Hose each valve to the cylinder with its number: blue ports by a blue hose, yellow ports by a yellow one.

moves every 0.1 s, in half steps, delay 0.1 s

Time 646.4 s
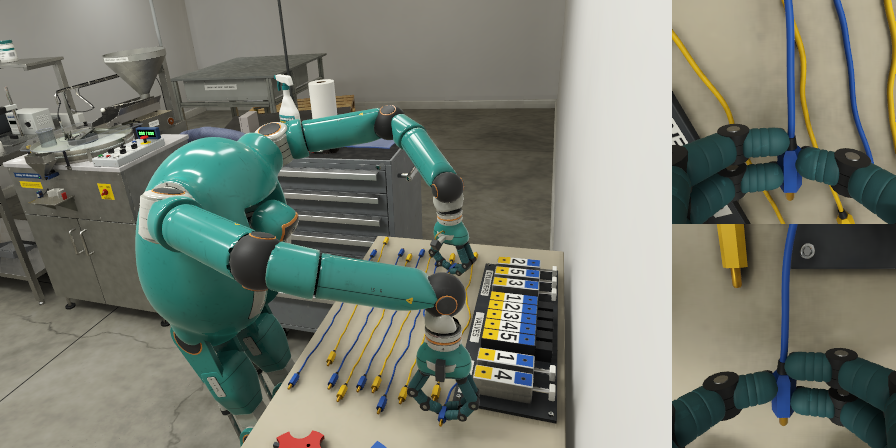C525 R536676424498600492596500472005t500488629i512509631m488511631e465600434 L562676541506600506426500567004t500515630i512495631m488493632e531592602

R499476498516506479500 L513472501472484504500
R502470499524508472500 L520464503462478506500e494494564
R505464502529510468500 L525460504455472506500
R508462504530512467500 L529460504453470505500
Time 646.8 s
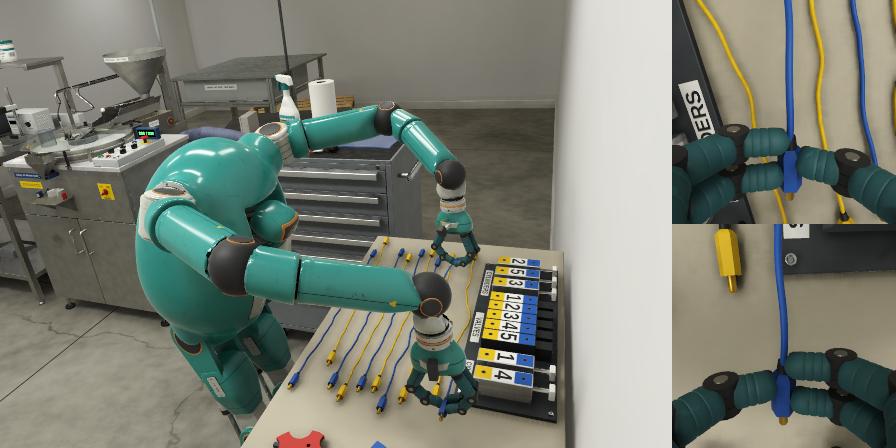C525 R537671424513599503594489467005t500488630i512509631m488511631e456598427 L564670540504599487419511557004t500515630i512495631m488493632e530591612

R510458505532514471500 L533460507453468505500
R512462508533516479500t500517488i500485491m500484491 L534464506455468504500
R516466513532518488500e486500492 L535468508454468502500
R519468516532520494500 L536472510454468502500
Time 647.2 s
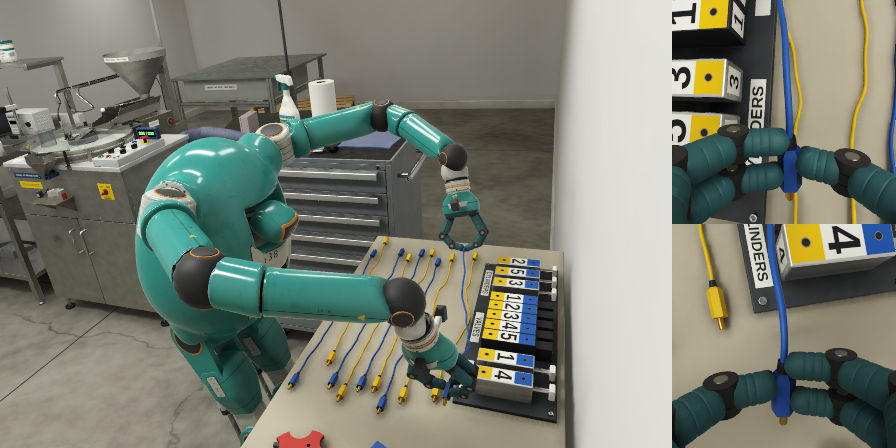C525 R540663426534591523586480454005t500488630i512509631m488511631e446598420 L571661540507589455407523530004t500515630i512495631m488493632e527593628

R518470519532522499500 L538474511454466502500
R519472523530524501500 L538476511454464502500
R520476525529526502500 L539482513456464502500e481520539
R521480526528526500500 L540486515456464502500e482522532
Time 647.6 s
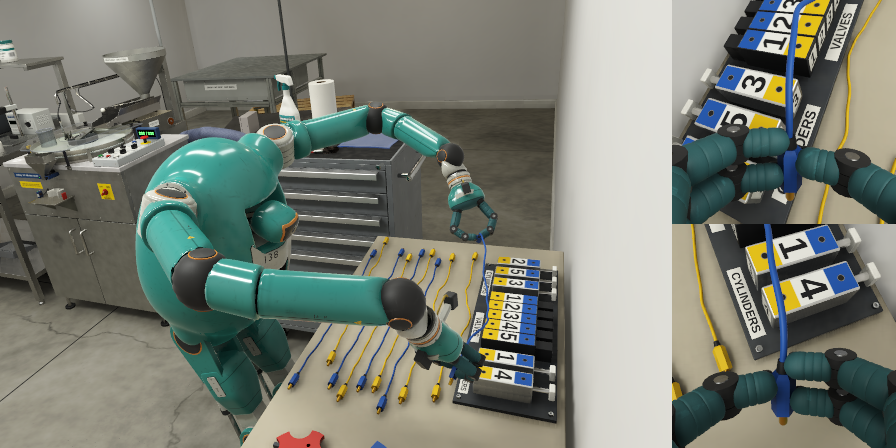C525 R544655430541583537577491436005t500488630i512508631m488510631e446599420 L579655541521569431403526497004t500515630i512495631m488493632e522598639

R519484529525526493500 L542490514455464500500
R520488531523524483500 L542492514457462499500
R521496533523520470500 L542496514458462501500
R523496534521518460500 L541494512460462500500
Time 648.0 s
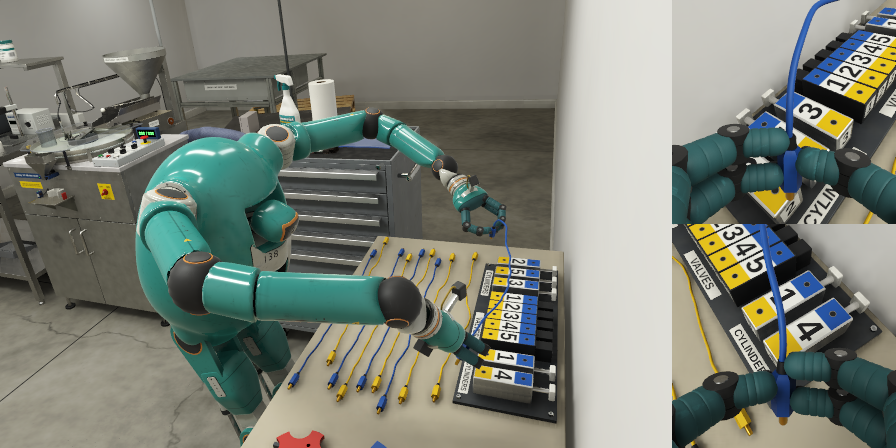C525 R549652437553573544563501422005t500488630i512508631m488510631e443600419 L589652544541545421409518463004t500515630i512495631m488493632e519603645

R527502543518516452500t500518487i500484490m500483490 L538500509470462499500
R534504558516514447500t500520485i500483488m500482488 L532500505477464496500
R542512567511514449500t500522483i500481487m500480487 L524504502485474495500
R548514576504516454500 L516510496492482496500
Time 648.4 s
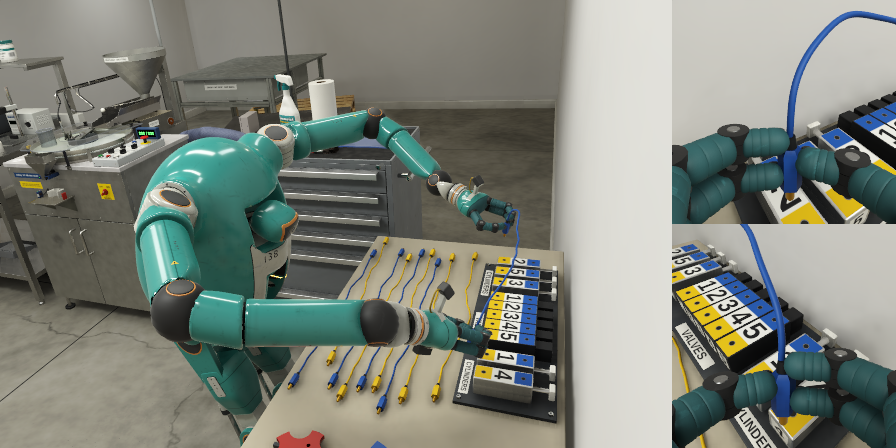C525 R554651446575548545554495416004t500488630i512508631m488510631e436612416 L596651546561527425421507439004t500515630i512495631m488493632e521602642

R550512582505518462500 L513508495496486495500
R551510584508522471500 L510508492498488494500
R552506583511524483500t500519486i500483489m500482489e572494537 L508506493497490497500
R554502582512528493500t500517488i500485491m500484491e585472545 L507506495497492497500
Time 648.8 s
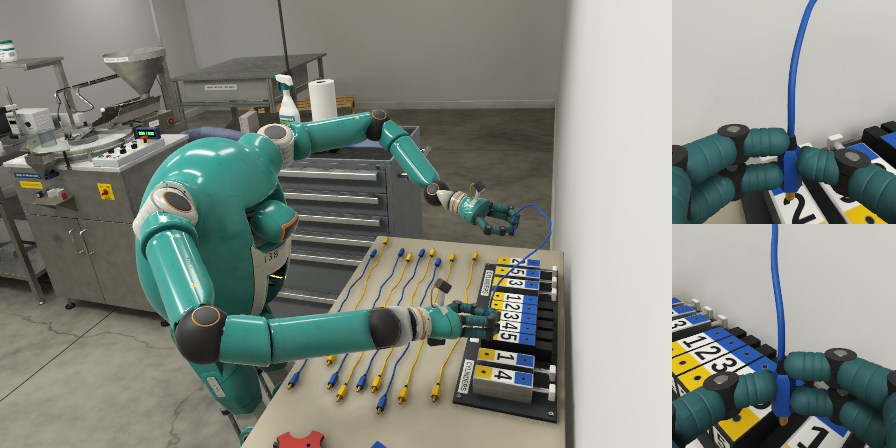C525 R566653464592518535537486408004t500488630i512508631m488510631e443624422 L600652545572520433431506428004t500515630i512495631m488493632e523603638

R552504577511530502500i500486491m500485491e588464552 L506506498499494496500
R546506572509528507500t500519487i500484490m500483490e585470560 L505506496499494498500
R537504559505524507500t500520485i500482488m500481489e565482555 L505502496
R525502538501516504500t500521484m500481488 L503500497497496499500
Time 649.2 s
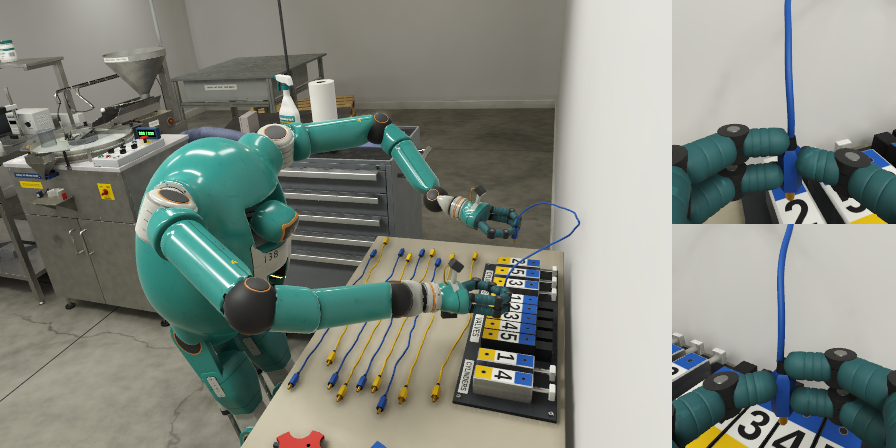C525 R578653482597515517518494402004t500488630i512508631m488510631e461619433 L602654544576518437435506424004t500515630i512495631m488493632e524605635

R512502521501508502500
Rt500520485i500483488 L499500498
Rt500517488i500485491m500484491
Ri500486491m500485491
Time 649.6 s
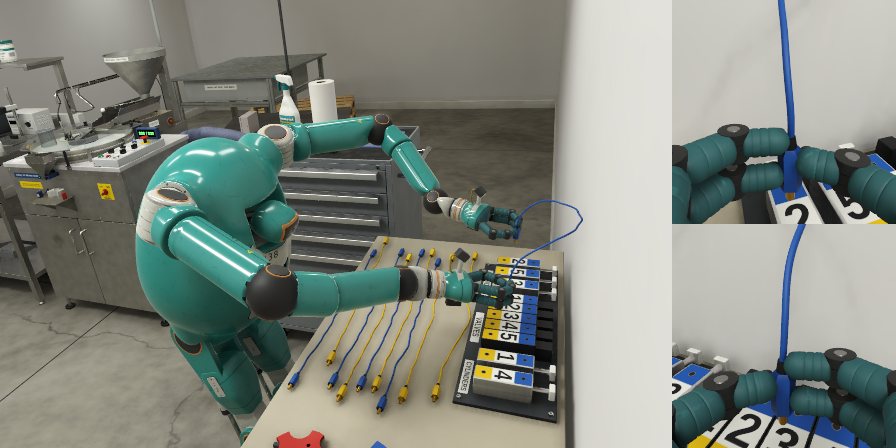C525 R581654487598516509510495401004t500488630i512508631m488510631e467618439 L602654543577516438437506423004t500515630i512495631m488493632e524605635

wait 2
R502498499
L500498500
R502498499
R500498500
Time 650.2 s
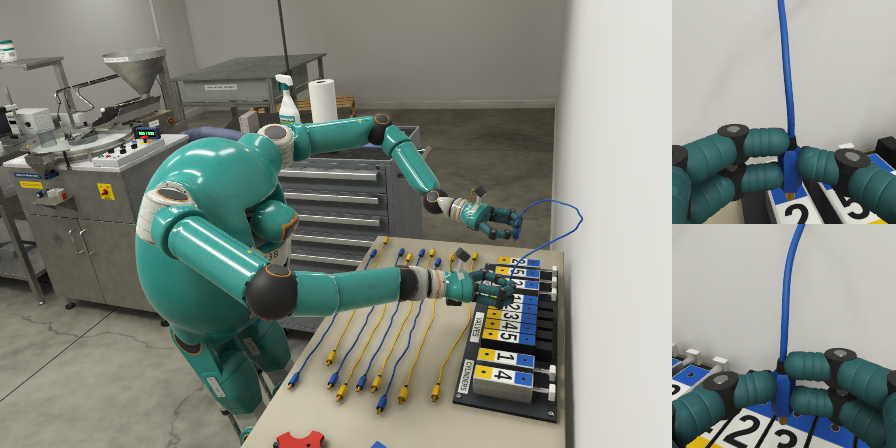C525 R581653487598516509510495401004t500488630i512508631m488510631e467618439 L602653543577516438437506423004t500515630i512495631m488493632e524605635

hold
hold
hold
R508506505501506497500 L505508496499498498500
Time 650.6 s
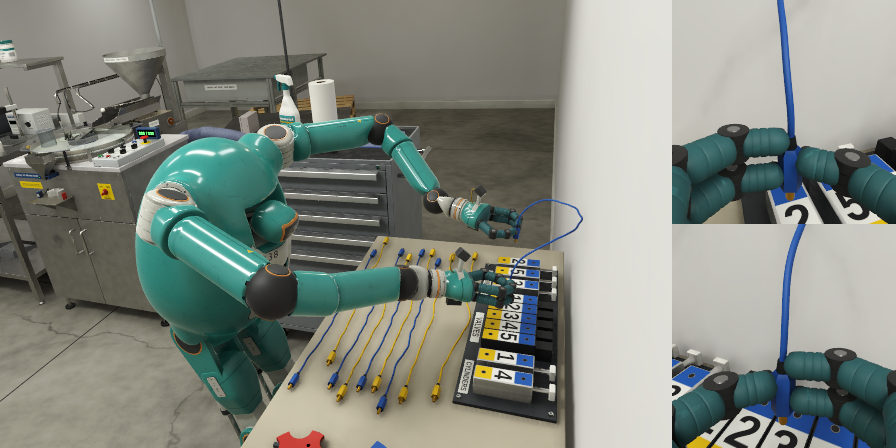C525 R581653487598516510511495401004t500488630i512508631m488510631e467618439 L602653543577516438436506423004t500515630i512495631m488493632e524605635

R518514513500512496500 L511516489498496494500
R528524524500516494500 L518526485495494493500
R535526525499520492500 L522528485495492491500
R531524525499518492500 L518528487495492493500
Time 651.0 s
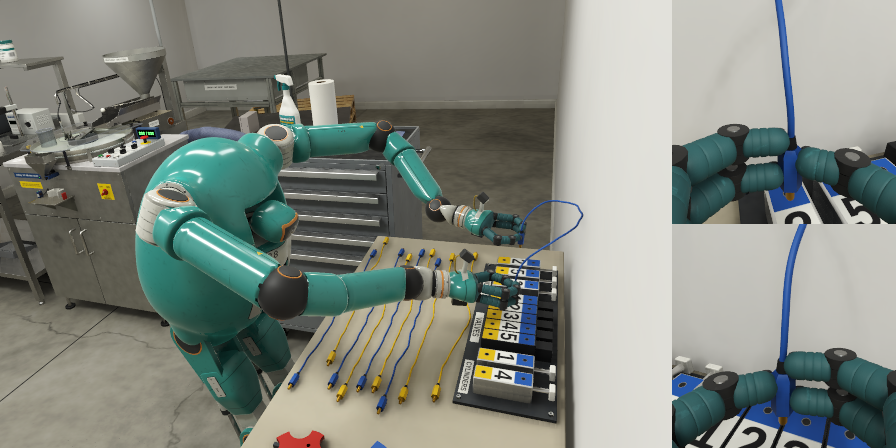C525 R586657490599513500501495400004t500488630i512508631m488510631e471622445 L605657541579512440439506421004t500515630i512495631m488493632e525610631

R522514518500514494500 L513520489496494495500
R510508509501508497500 L506508493
hold
hold
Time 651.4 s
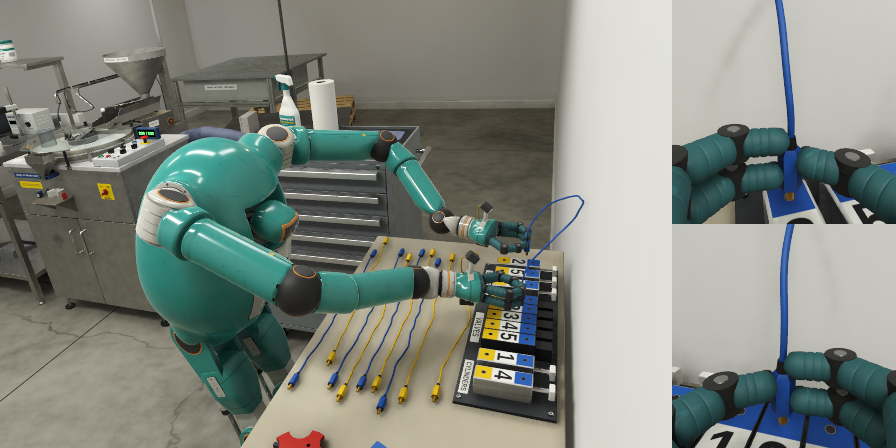C525 R590659493599509492492495400004t500488630i512508631m488510631e475628455 L608661539582508443442506419004t500515630i512495631m488493632e526616626

hold
R504506500499500498500 L505508496
R511512500 L509512495497500499500
R513516500 L511514494
R512512498499500498500 L511510494
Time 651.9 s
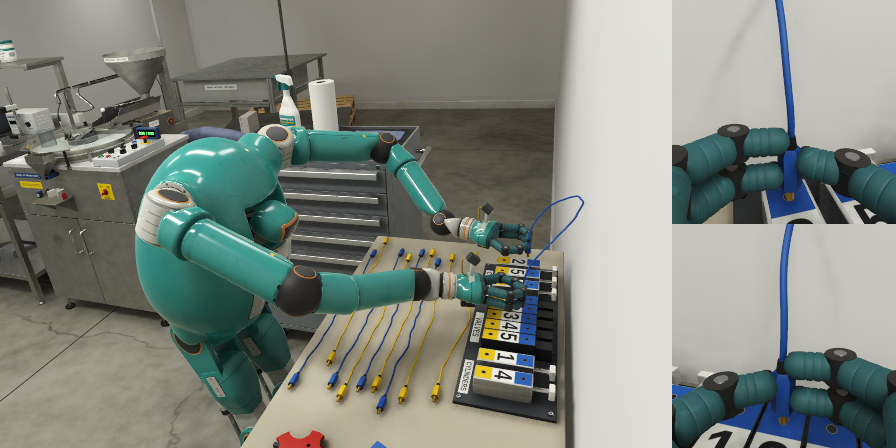C525 R591661493599508492492495400004t500488630i512508631m488510631e476630457 L609662538582508443442506419004t500515630i512495631m488493632e526617625

R508508499 L506506493
hold
hold
hold
